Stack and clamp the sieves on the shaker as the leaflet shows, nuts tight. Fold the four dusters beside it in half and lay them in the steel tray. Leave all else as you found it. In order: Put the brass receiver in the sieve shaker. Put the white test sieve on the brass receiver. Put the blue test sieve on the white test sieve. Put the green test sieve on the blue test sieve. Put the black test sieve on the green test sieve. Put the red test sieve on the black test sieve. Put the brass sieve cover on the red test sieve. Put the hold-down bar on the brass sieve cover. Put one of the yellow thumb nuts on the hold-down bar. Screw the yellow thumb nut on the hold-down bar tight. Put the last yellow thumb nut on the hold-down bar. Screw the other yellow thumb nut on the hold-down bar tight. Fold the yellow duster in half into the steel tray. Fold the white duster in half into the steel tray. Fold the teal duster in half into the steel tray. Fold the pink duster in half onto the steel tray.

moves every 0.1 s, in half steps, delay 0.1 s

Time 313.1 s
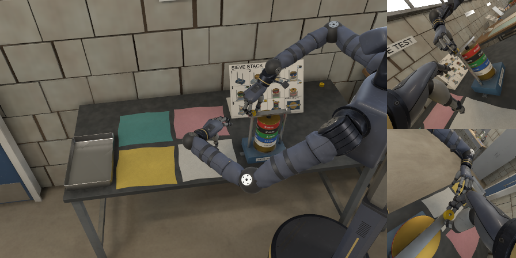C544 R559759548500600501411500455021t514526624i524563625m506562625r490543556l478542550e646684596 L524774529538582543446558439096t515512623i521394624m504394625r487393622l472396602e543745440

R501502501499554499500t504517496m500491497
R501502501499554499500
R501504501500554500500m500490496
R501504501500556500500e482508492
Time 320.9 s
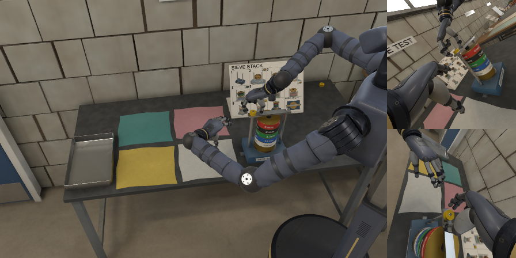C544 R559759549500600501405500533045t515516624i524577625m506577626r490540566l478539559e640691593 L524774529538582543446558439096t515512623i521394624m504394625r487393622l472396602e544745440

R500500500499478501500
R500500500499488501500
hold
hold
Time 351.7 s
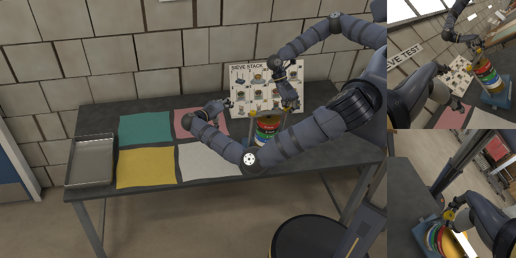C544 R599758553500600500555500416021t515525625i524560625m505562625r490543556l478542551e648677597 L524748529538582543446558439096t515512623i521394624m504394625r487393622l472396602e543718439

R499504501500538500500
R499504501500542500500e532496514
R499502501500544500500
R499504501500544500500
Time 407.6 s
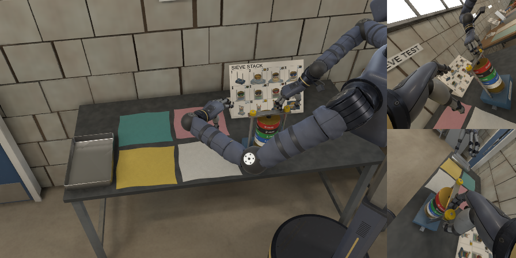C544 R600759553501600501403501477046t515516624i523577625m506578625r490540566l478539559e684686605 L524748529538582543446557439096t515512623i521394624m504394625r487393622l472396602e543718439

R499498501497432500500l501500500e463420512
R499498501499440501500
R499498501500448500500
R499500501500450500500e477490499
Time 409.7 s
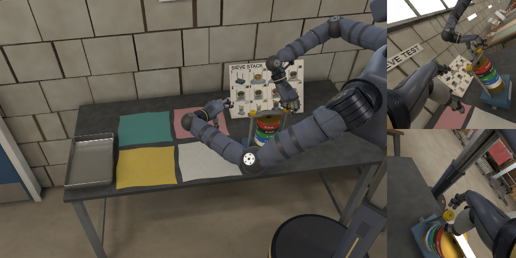C544 R599758553500600500561500421046t515516624i523577625m506578625r490540566l479539559e648681597 L524748529538582543446558439096t515512623i521394624m504394625r487393622l472396602e543718439

hold
Rt500504500i500495500m500495500
Rt500503500i500495500m500495500
Rt500503500i500495500m500495500
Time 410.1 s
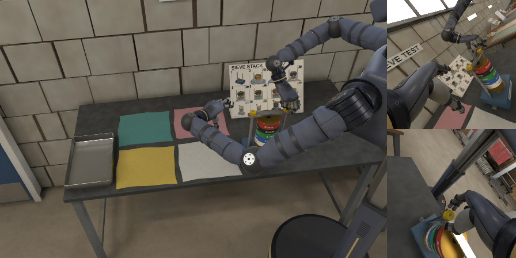C544 R599758553500600500561500421036t515520624i523571625m506572625r490540566l479539559e648681597 L524748529538582543446558439096t515512623i521394624m504394625r487393622l472396602e543718439

Rt500503500i500495500m500495500
Rt499503500i500495500m500495500
Rt499504500i500495500m500495500
Ri500495500m500495500
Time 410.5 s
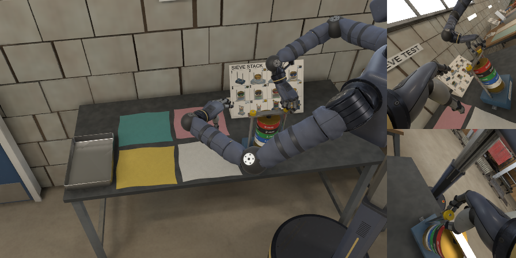C544 R599758553500600500561500421026t515524624i523565625m506565626r490540566l479539559e648681597 L524748529538582543446558439096t515512623i521394624m504394625r487393622l472396602e543718439

Rt500504500i500495500m500495500
Rt500502499i500498499m500499499
Rt501510498i499496498m500496498r500500498l500500499
Rt502517495i499493497m500493496r500500497l500500497
Rt502520495i499491497m500491496l501500497
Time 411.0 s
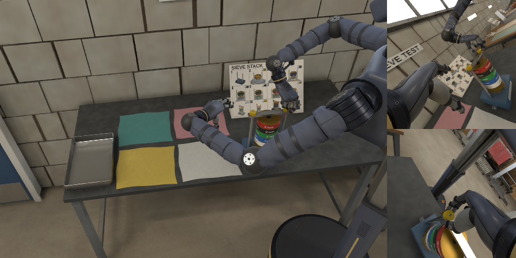C544 R599758553500600500561500421022t515526624i524563625m506563625r490540565l479539558e648681597 L524748529538582543446558439096t515512623i521394624m504394625r487393622l472396602e543718439

Ri499490497m500490496r500500497
Rr500500497l501501498
Ri498490497l501500498
Rr500500497l500500498
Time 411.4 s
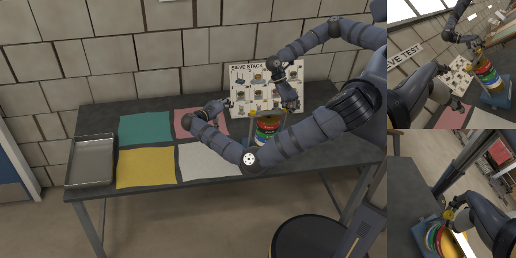C544 R599758553500600500561500421021t515526624i524563625m506563625r490540561l479539555e648681597 L524748529538582543446558439096t515512623i521394624m504394625r487393622l472396602e543718439

Rl500500498
hold
Rr500501497l500501498
hold
R503498500
Rr500501498l500501499
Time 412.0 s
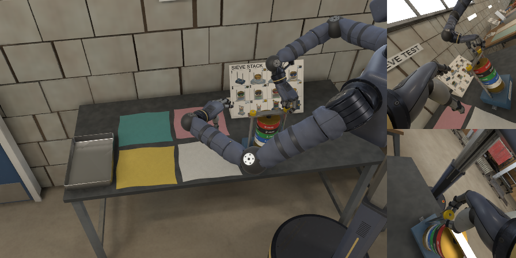C544 R599758553499600500561500421021t515526624i524563625m506563625r490541557l479540552e649681597 L524748529538582543446558439096t515512623i521394624m504394625r487393622l472396602e543718439

hold
hold
R501498499500510500500t502519494r500502499l500501499
R501498499500520500500
R501498499499528499500
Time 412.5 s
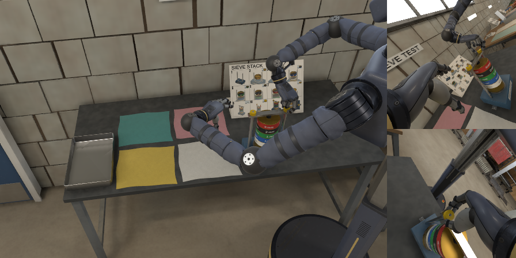C544 R599758553500600500559500419021t515526624i524563625m506562625r490542556l478541551e649682597 L524748529538582543446558439096t515512623i521394624m504394625r487393622l472396602e543718439

R501498499499536499500e523498511
R501498499500544500500
R501498499500550500500
R501498499500552500500e544496517
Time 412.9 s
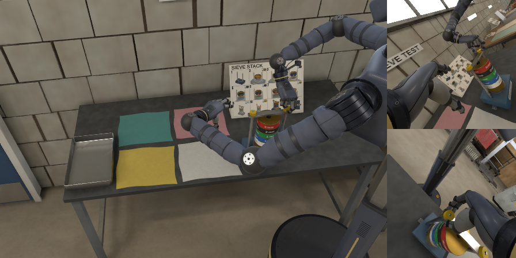C544 R599758553500600500535500406021t514526624i524562625m506563625r490543556l478542551e655682600 L524748529538582543446558439096t515512623i521394624m504394625r487393622l472396602e543718439

R501498499500552500500
R501498499500552500500
R501498499500554500500e545488514
R501498499500554500500t505519495
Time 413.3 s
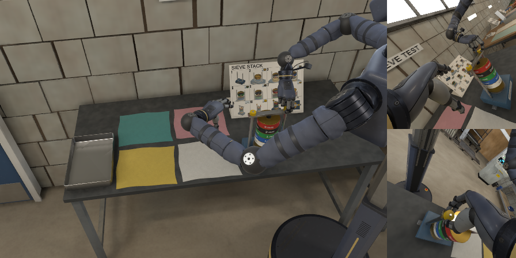C544 R599758553501600500491500400021t514526624i524562625m506563625r490543556l478542551e666680604 L524748529538582543446558439096t515512623i521394624m504394625r487393622l472396602e543718439

R501498499500552500500
R501498499500552503500
R501500499501552501500e526472508
R501500499500552500500
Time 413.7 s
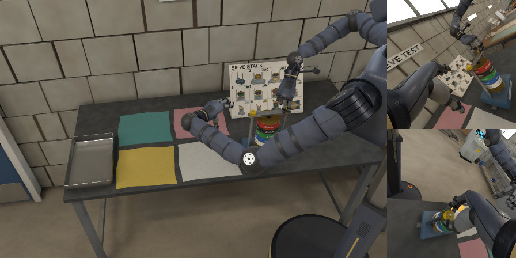C544 R599758553500600500452500412021t514526624i524562625m506563625r490543556l478542551e673676606 L524748529538582543446558439096t515512623i521394624m504394625r487393622l472396602e543718439

R500500500500554500500
R501500499500552500500e514480504
R503500497500552500500e525514501
R503500497500552500500
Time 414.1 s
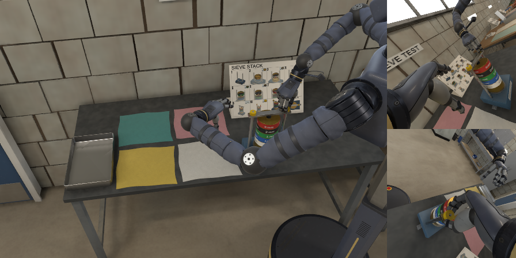C544 R599758553501600500422500437021t515526624i524562625m506563625r490543556l478542551e677674606 L524748529538582543446558439096t515512623i521394624m504394625r487393622l472396602e543718439

R503500497500552500500
R501500499500552500500
R501500499500554500500
R501500499501554501500
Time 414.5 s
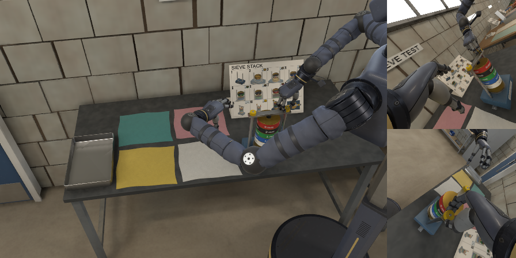C544 R598758554501600499404500473021t515527624i524563625m506563625r490543556l478542551e684685605 L524748529538582543446558439096t515512623i521394624m504394625r487393622l472396602e543718439

R501500499501554501500
R501498499500554500500
R501500499501552499500
R501500499501552499500e474536486
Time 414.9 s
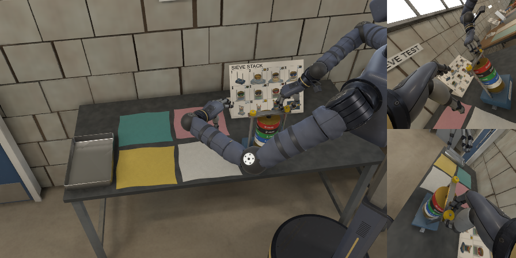C544 R598758554500600499401500513021t515527624i524563625m506563625r490543556l478542551e683695602 L524748529538582543446557439096t515512623i521394624m504394625r487393622l472396602e543718439

R501498499501552499500
R501500499501548499500
R501500499500540500500
R501500499501532501500
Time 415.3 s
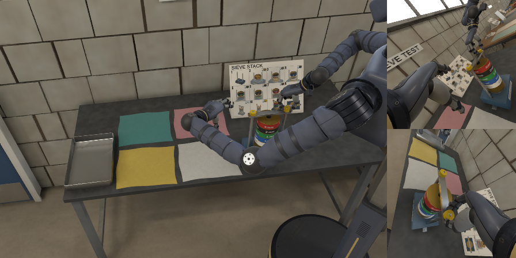C544 R599758554500600499411500545021t515527624i524563625m506563625r490543556l478542551e679701600 L524748529538582543446558439096t515512623i521394624m504394625r487393622l472396602e543718439

R500500497501524499500
R500500497501512499500
hold
hold
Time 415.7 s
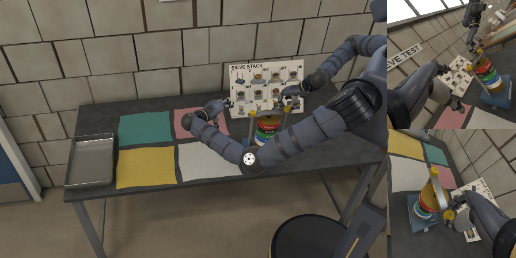C544 R599758554499600500420500561021t515527624i524563625m506563625r490543556l478542551e676705597 L524748529538582543446557439096t515512623i521394624m504394625r487393622l472396602e543718439

Rt503514496i498492498m500493497
Rt501505499i499497499m500498499
Rt500499500i500501500m500501500
Rt500498500i500502500m500502500
Rt500497500i500503500m500503500
Rt500496500i500504500m500504500
Rt500490500i500512500m500513500r500498504l500498504
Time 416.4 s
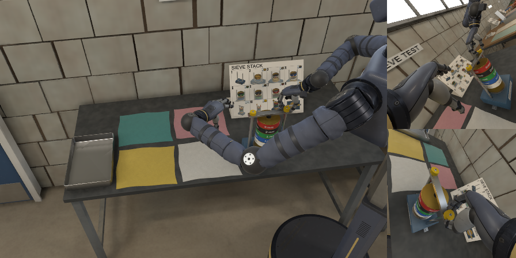C544 R599758554500600500420500560028t515523624i524567625m506567625r490543556l478542551e675705597 L524748529538582543446558439096t515512623i521394624m504394625r487393622l472396602e543718439

Rt500493500l500499503
Rm500508500r500498507l501498506
hold
Rr500500503l500500503
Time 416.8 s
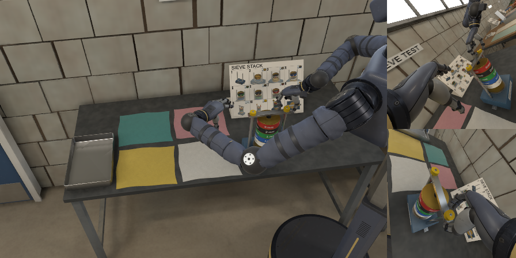C544 R599758554500600500420500560046t515517624i524577625m506578626r490541562l479540556e675705597 L524748529538582543446558439096t515512623i521394624m504394625r487393622l472396602e543718439

R504498499r500500502l500500502e497492503
R506498497r500500502l500500502
R504500499500488500500
R501500499500474500500r500500502
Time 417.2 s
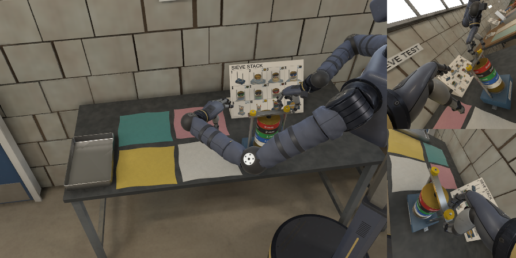C544 R599758553500600500418500557046t515516624i524578625m506578626r490541565l478540559e676704598 L524748529538582543446558439096t515512623i521394624m504394625r487393622l472396602e543718439

R501500499500460500500
R501500501500448500500r500499501l501499501
R501500501500436500500
R500498500500428500500e530444521
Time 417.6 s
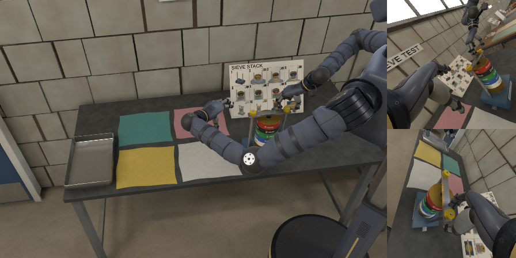C544 R599758553500600500402500522046t515516624i524578625m506578626r490540566l479539560e683697602 L524748529538582543446558439096t515512623i521394624m504394625r487393622l472396602e543718439

R500498500497426500500
R500500500497426500500
R500500500499428501500e484432515
R500498500500430500500
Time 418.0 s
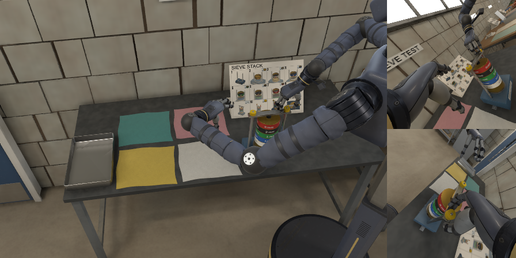C544 R600759553500600500406500467046t515516624i524578625m506578625r490540566l479539560e683683606 L524748529538582543446558439096t515512623i521394624m504394625r487393622l472396602e543718439

R499498501500438500500
R499498501500446500500
R499500501500450500500e472480498
R499500501500446500500e489526497
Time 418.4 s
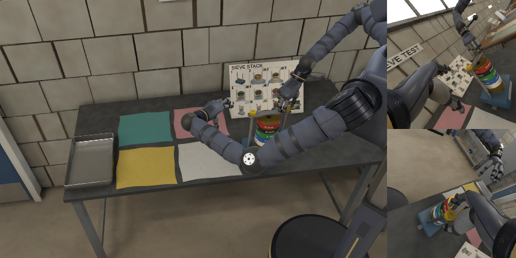C544 R599758553500600501428501430046t515516624i524578625m506578625r490540566l479539560e675672606 L524748529538582543446558439096t515512623i521394624m504394625r487393622l472396602e543718439

R503500500499436499500
R503500500497430500500
R499500499499426501500
R497500497500424500500e448516487
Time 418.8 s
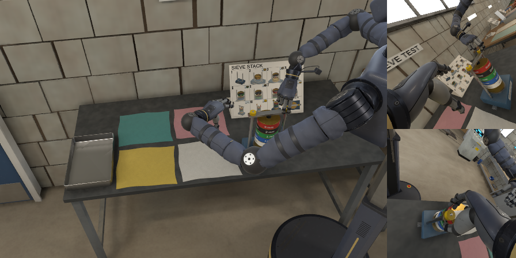C544 R600758554500600500472500404046t515516624i524578625m506578625r490540566l479539560e670680605 L524748529538582543446557439096t515512623i521394624m504394625r487393622l472396602e543718439

R499498499500424500500
R499500499500426500500
R500502500500426500500e435502478
R501500501501432499500
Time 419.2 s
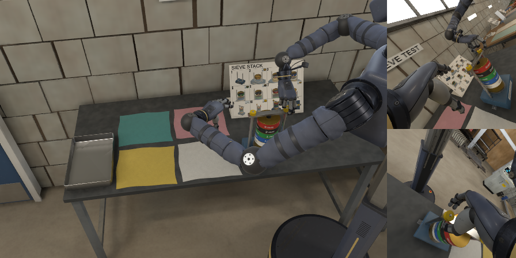C544 R599758553500600499529499404046t515516624i524578625m506578625r490540566l479539560e657682601 L524748529538582543446557439096t515512623i521394624m504394625r487393622l472396602e543718439

R500498500501444499500
R500500500500458500500
R500500500501472501500
R500500500503486500500
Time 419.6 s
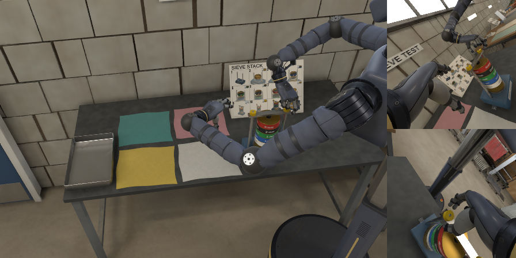C544 R599758553500600500559500419046t515516624i524578625m506578625r490540566l479539560e649682597 L524748529538582543446558439096t515512623i521394624m504394625r487393622l472396602e543718439

R501500501501494499500
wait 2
Ri500499500m500499500
R501500499t500505500i500495500m500495500
hold
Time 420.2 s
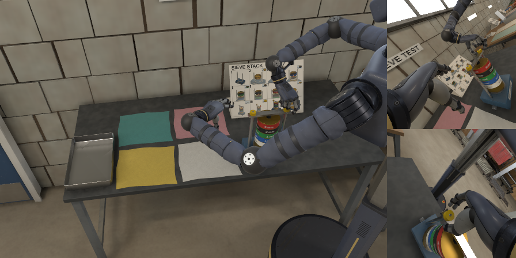C544 R599758553500600500561500421046t515516624i524577625m506577625r490540566l479539560e648682597 L524748529538582543446558439096t515512623i521394624m504394625r487393622l472396602e543718439

Ri500495500m500495500
Rt500503500i500495500m500495500
Rt500503500i500495500m500495500
Rt500503500i500495500m500495500
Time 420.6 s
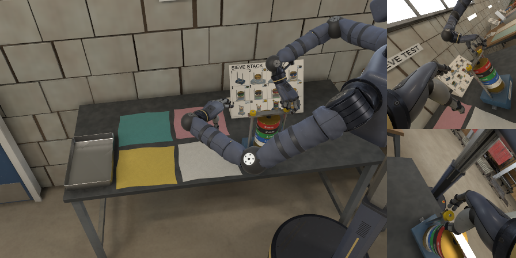C544 R599758553500600500561500421034t515521624i524570625m506571625r490540566l479539560e648682597 L524748529538582543446558439096t515512623i521394624m504394625r487393622l472396602e543718439

Rt500503500i500495500m500495500
Rt500499500i500495500m500495500
Ri500494500m500495500
Ri500494500m500495500
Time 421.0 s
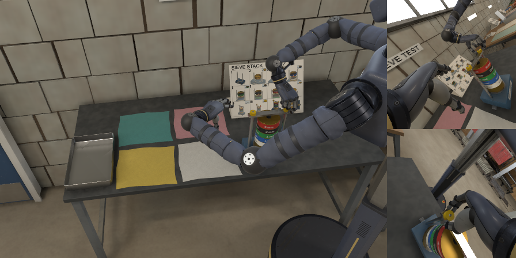C544 R599758553500600500561500421027t515522624i524564626m506565626r490540566l479539560e648682597 L524748529538582543446558439096t515512623i521394624m504394625r487393622l472396602e543718439

Ri500494500m500495500
Rt500502500i499499499m500499499
Rt501510499i499496498m500496498r500500499l500501499
Rt501517496i498493497m500493496r500500497l500500497
